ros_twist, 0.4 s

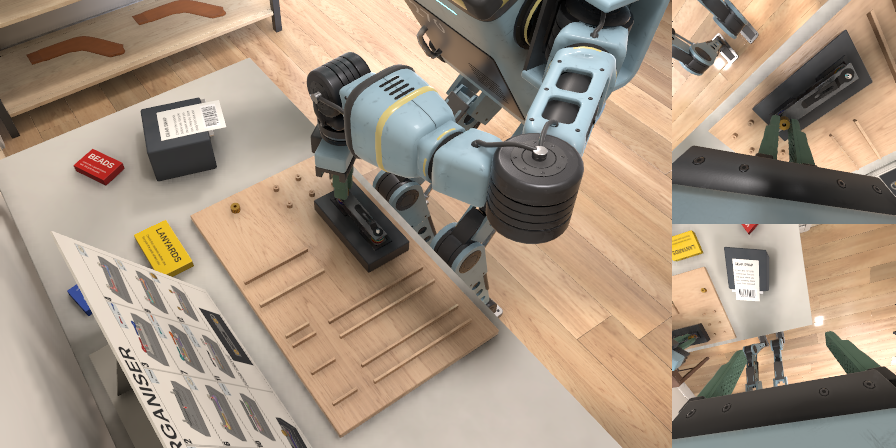R 438 -249 339, 0 0 -100, 0 -100 0, 110. L 418 128 73, 0 0 -100, 79 61 0, 14. Base. Camera 800 732 860, -33 -54 -78, -84 55 -3

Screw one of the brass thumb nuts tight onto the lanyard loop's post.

right_twist: {linear: {x: 0.000, y: 0.000, z: 0.000}, angular: {x: 0.00, y: 0.00, z: 0.00}}
right_gripper: {position: 0.110}
left_twist: {linear: {x: 0.000, y: 0.000, z: -0.001}, angular: {x: 0.00, y: 0.00, z: 0.00}}
left_gripper: {position: 0.024}
cmd_vel: {linear: {x: 0.000, y: 0.000}, angular: {z: 0.000}}
